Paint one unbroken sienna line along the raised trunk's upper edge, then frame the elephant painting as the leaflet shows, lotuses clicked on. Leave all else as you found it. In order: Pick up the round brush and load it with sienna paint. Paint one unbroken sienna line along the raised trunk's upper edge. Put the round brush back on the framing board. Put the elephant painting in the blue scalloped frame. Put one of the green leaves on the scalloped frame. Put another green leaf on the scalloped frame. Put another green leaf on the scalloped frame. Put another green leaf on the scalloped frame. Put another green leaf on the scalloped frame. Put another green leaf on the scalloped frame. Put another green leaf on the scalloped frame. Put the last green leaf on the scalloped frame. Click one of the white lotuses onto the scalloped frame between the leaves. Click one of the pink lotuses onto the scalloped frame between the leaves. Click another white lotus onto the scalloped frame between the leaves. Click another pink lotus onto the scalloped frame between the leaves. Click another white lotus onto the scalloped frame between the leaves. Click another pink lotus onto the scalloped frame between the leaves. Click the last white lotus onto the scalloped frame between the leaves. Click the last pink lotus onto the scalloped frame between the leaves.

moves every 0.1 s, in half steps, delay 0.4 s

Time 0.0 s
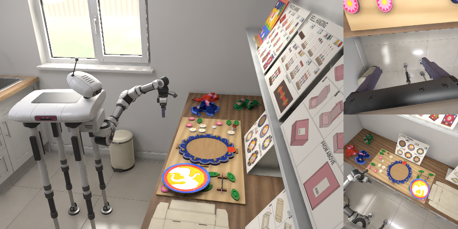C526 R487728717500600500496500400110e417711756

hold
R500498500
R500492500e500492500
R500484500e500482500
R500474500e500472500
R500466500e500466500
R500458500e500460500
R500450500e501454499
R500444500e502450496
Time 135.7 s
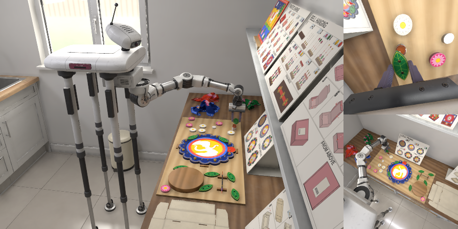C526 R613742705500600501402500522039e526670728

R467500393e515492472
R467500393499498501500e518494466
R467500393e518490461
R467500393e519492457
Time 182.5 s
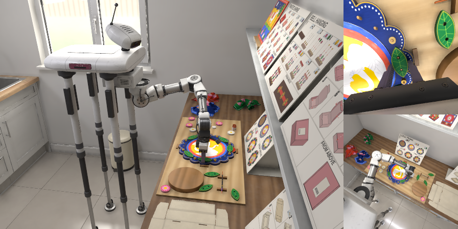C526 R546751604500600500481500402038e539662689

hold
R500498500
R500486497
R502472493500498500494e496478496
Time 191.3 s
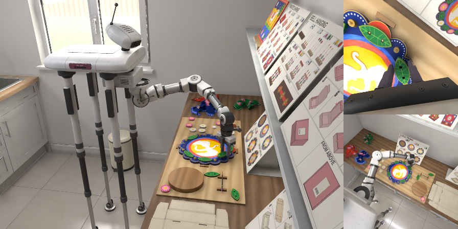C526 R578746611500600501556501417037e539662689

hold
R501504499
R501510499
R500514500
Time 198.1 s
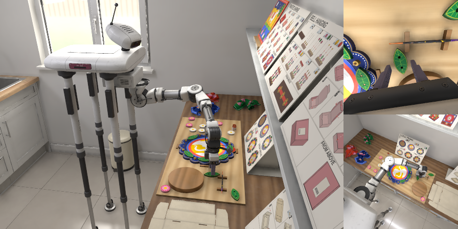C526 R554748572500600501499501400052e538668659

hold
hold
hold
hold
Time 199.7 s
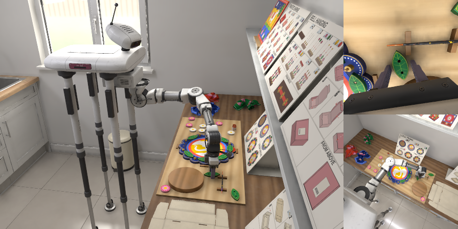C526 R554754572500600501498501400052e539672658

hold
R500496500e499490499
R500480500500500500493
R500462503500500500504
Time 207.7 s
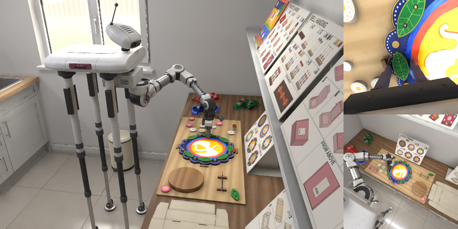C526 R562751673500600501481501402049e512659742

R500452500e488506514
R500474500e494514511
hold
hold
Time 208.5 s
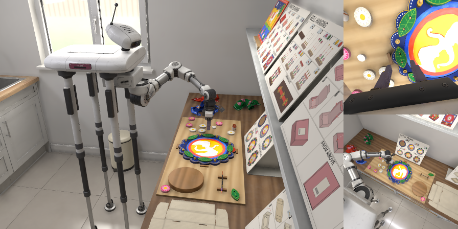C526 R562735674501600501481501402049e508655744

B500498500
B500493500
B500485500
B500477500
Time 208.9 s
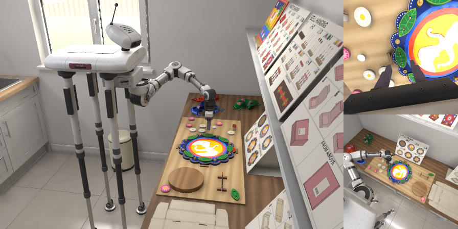C526 R562735673501600501481501402049e508655744

B501469500
B501464501
B501460501
B501459501
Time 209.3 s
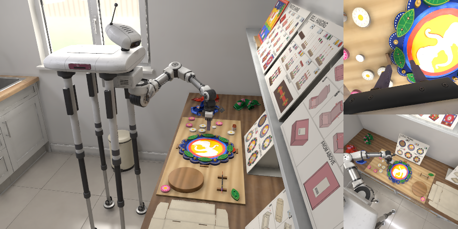C526 R561735671501600501481501402049e508655741

B501459500
B501460500
B501463500
B501468501
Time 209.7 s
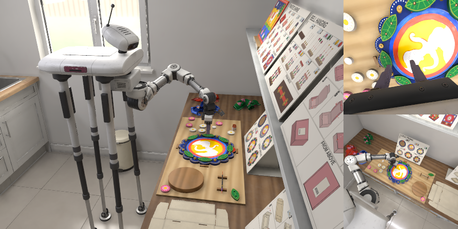C526 R558735656501600501481501402049e505655724

B501475501
B501482500
B501490500
hold
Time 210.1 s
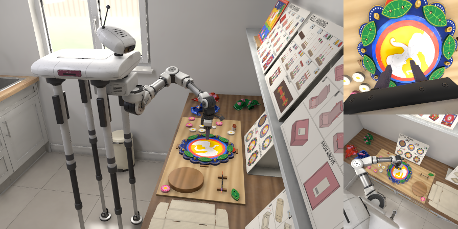C526 R556735640501600501481501402049e502655709

hold
hold
hold
hold
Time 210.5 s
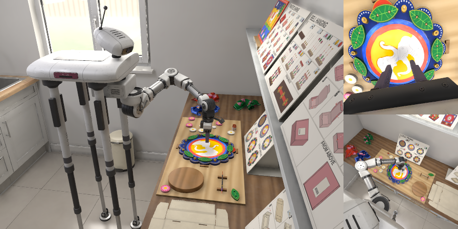C526 R555735634501600501481501402049e502655704

hold
hold
hold
hold
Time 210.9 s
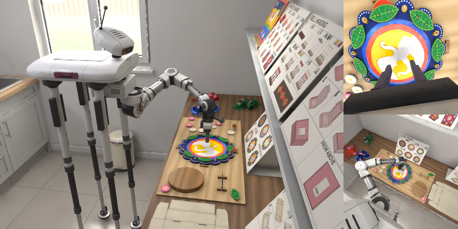C526 R555735634501600501481501402049e502655704

hold
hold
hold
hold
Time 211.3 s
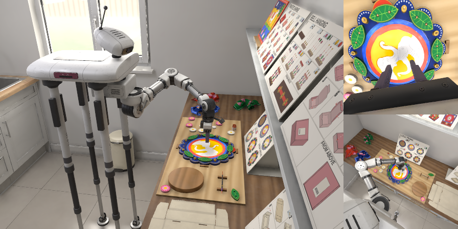C526 R555735634501600501481501402049e501655704

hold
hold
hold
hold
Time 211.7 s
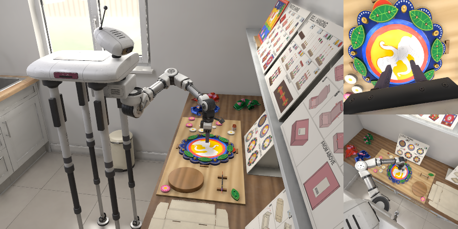C526 R555735634501600501481501402049e501655704

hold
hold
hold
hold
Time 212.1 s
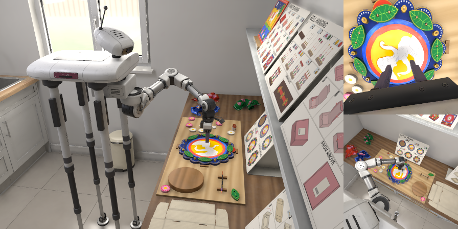C526 R555735634501600501481501402049e501655704

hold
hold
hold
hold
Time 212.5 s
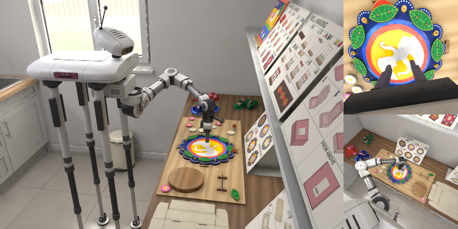C526 R555735634501600501481501402049e501655704

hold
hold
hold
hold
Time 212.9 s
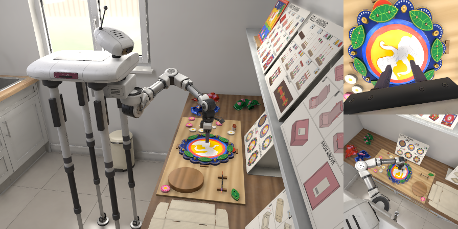C526 R555735634501600501481501402049e501655704

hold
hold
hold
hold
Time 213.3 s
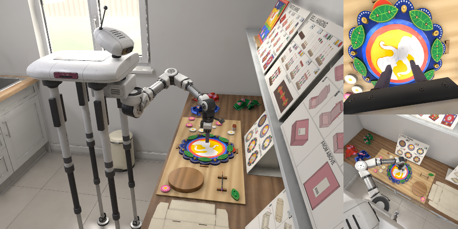C526 R555735634501600501481501402049e501655704

R505502485500506500503
R508504465500512500500
R513508441500522500500
R517510425500528500500e552510450
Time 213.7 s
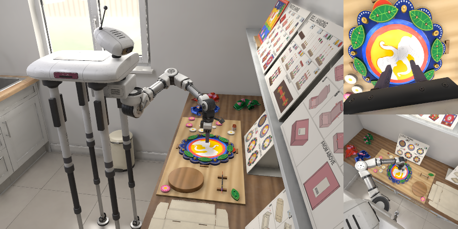C526 R555735634501600501481501402049e501655704

R520510417500532500500
R520510414500532500500
R519512416500532500500
R519512416500530500500e548516435
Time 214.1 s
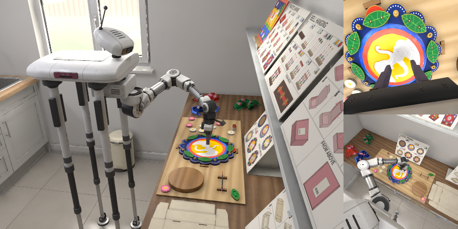C526 R556736628501600501473501404052e506657701

R519510416500530500500e544514433
R520510414500532500500e541516430
R520510414500532500500e538518427
R520512414499532499500e536520424
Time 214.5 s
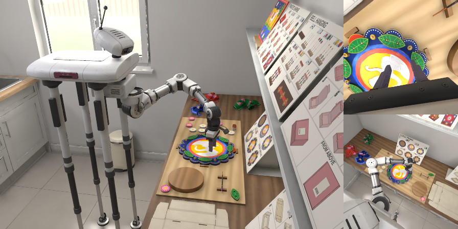C526 R560738611500600501452501412052e517660688

R520510414499532499500e530518427
R520510417500532500500e527522424
R520510414500532500500e523522423
R520512414500532500500e519518418
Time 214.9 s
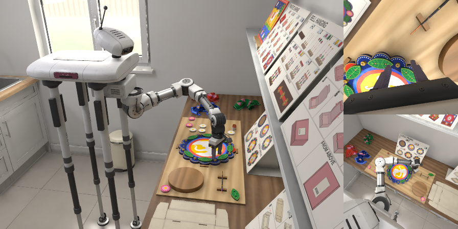C526 R564740593500600501434501425052e526664674

R520510414499532499500
R519510416499532499500
R519510416499532499500
R520512414500532500500
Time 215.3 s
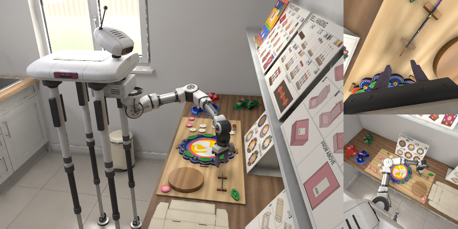C526 R568742574500600501417500444052e533669653

R520510414500530500500e498520402
R520510414500530500500e491518401
R520510417499532499500e487516399
R519510418499530499500
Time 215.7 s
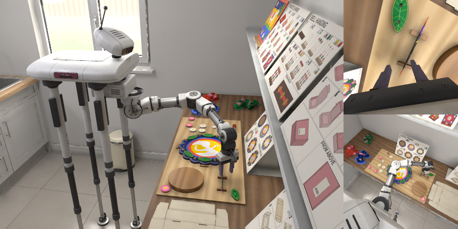C526 R572745557500600501407500464052e534674636

R516508432499524499500
R511506451499518499500
R508504476
R503502492
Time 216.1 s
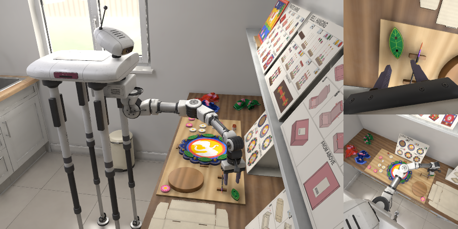C526 R576747540499600501401499485052e531678615

hold
hold
hold
hold
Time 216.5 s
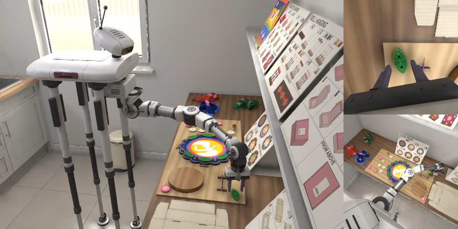C526 R577748531499600500400499496052e529680606

hold
hold
hold
hold
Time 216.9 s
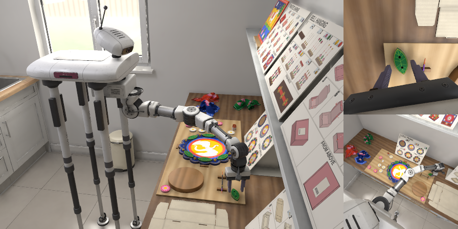C526 R578748531500600500400500495052e529680607

hold
hold
hold
hold
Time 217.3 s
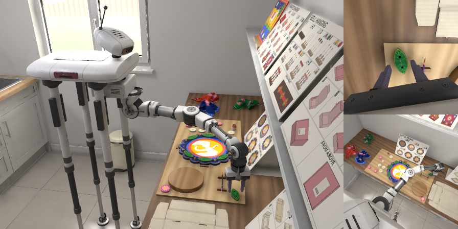C526 R578748531500600500400500495052e529680607

hold
hold
hold
hold
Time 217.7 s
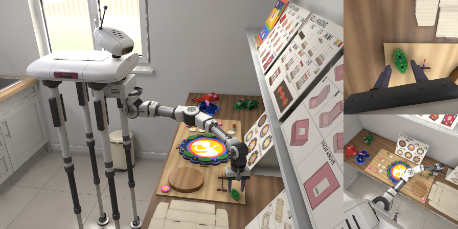C526 R578748531500600500400500495052e529680607

hold
hold
R499512499500502500500
R499524499
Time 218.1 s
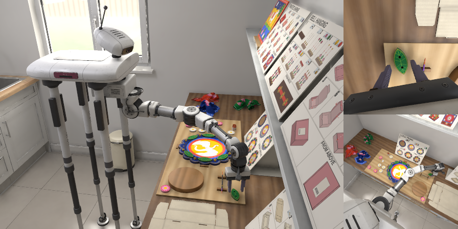C526 R578748531500600500400500495052e529680607

R499530499
R500528500
R500518500
hold
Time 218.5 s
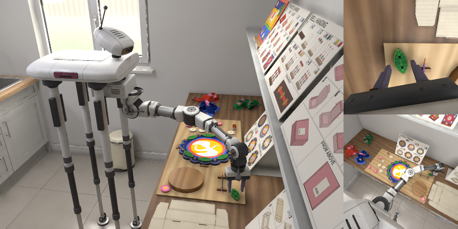C526 R578749531500600500400500496052e529680607

R500500500
R500500500500500500482
hold
R500500500
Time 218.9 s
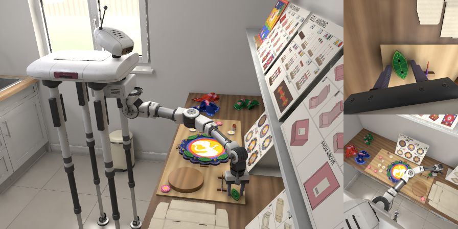C526 R577754531500600500400500496052e528683606

hold
hold
hold
R500496500500500500493
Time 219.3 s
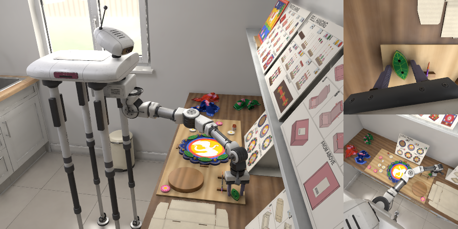C526 R577754531500600500400500496042e528684606

R500482500500500500504
R498464504
R491446517
R482438534500502500500e519452554
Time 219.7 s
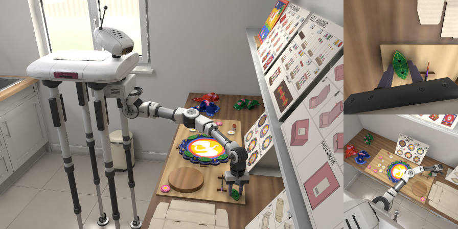C526 R577754531500600500400500496039e528683606

R470452562501504501500
R457476585501506501500
R450496598501506501500
R448500599501506501500e507478623
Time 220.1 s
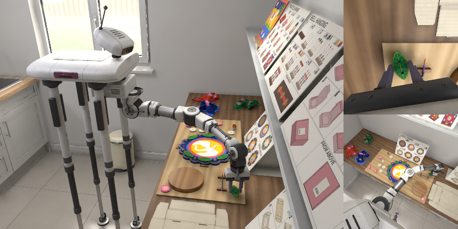C526 R576746533500600500400500496039e531677612

R448500599500506503500e500480613
R448500599500506503500e492478613
R448502599500506503500e486484607
R448502599501506501500e479484606
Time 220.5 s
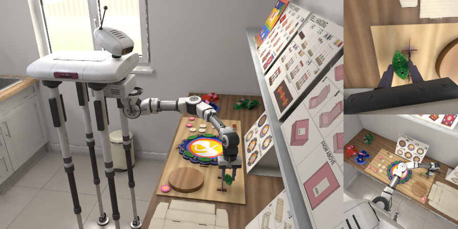C526 R569741547501600501400501500039e534673630

R448500599501506501500e474486603
R448500599500506500500e467484601
R448500599500506500500
R450500601501506501500
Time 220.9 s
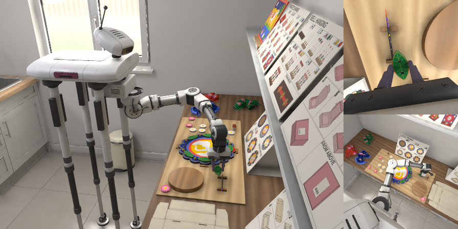C526 R558741570500600500400500504039e532668658

R450500598500506503500e450490592
R450502598500506503500e443486591
R448502599501506501500
R448500599500506500500
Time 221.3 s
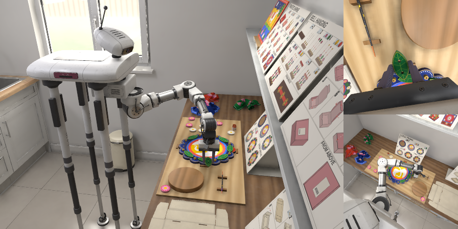C526 R548741590501600500400501508039e524665679

R450500598500506500500
R450500598501506501500e413492583
R450500598501506501500e403486578
R451500596501506501500e398490573
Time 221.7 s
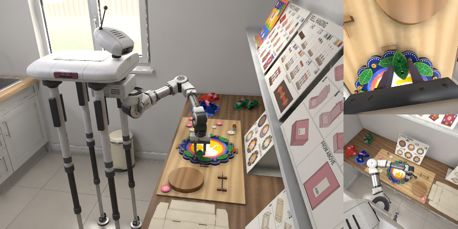C526 R539741607500600500401500512039e515663692

R454506588e401494561
R461512575500504500500e411500549
R472520557e433506534
R481524538e459508520
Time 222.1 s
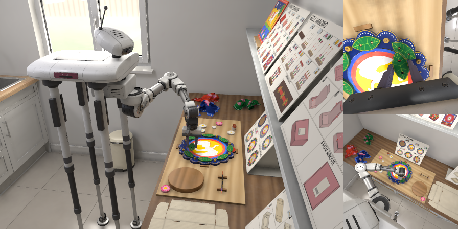C526 R529741627500600500401500516039e497662710

R490518518
hold
hold
R500500500
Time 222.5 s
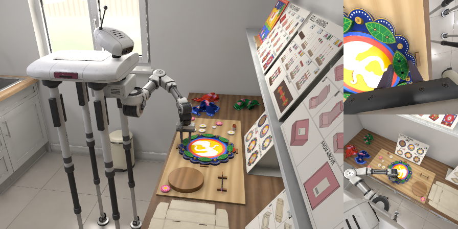C526 R521744644500600500402500519039e478662721

hold
hold
hold
hold
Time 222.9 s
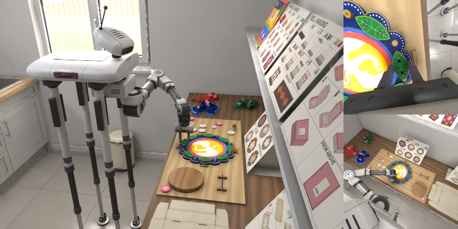C526 R520746645500600500402500519039e477662721

hold
R501500501
hold
R501500501
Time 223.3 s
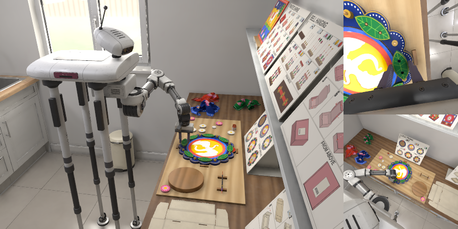C526 R520746645500600500402500519039e477662721

hold
hold
hold
hold
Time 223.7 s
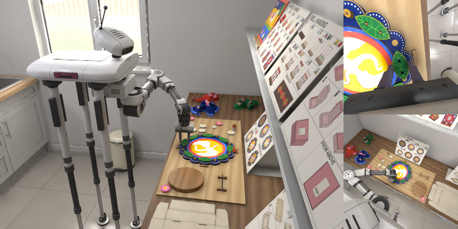C526 R520746645500600500402500519039e477662721

hold
hold
hold
hold
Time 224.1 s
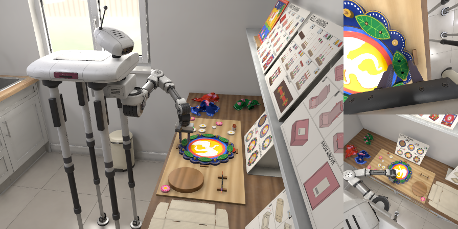C526 R520746645500600500402500519039e477662721

hold
hold
hold
hold
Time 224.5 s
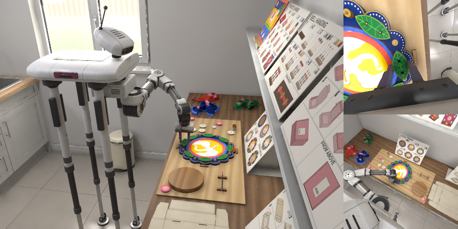C526 R520746645500600500402500519039e477662721

hold
hold
hold
R500502500
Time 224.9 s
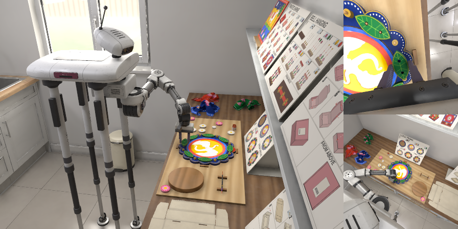C526 R520746645500600500402500519039e477662721

R499508499499500501500
R499512499
R499512499
R499512499
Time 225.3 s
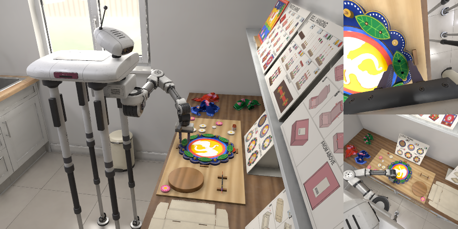C526 R520746645500600500402500519039e477662721

R499512499
R500512500
R501512501
R500510500
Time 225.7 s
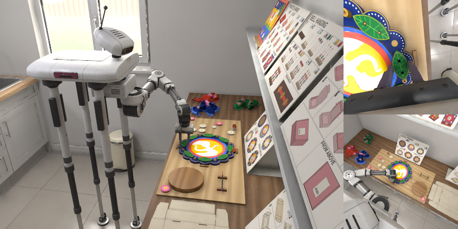C526 R520748645500600500402500519039e478664722

R500506500
hold
hold
hold
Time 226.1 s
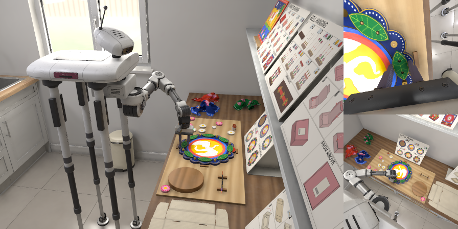C526 R520750645499600500402500519039e478666722

hold
hold
hold
hold
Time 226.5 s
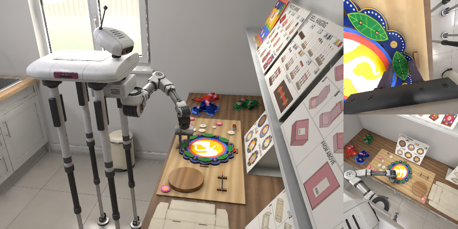C526 R520751645500600500402500519039e478666722

hold
hold
hold
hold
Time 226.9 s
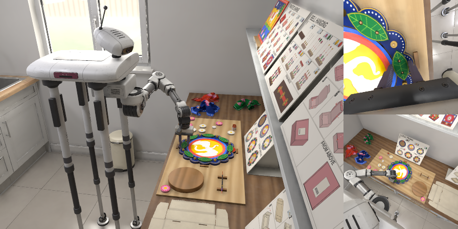C526 R520751645500600500402500519039e478666722

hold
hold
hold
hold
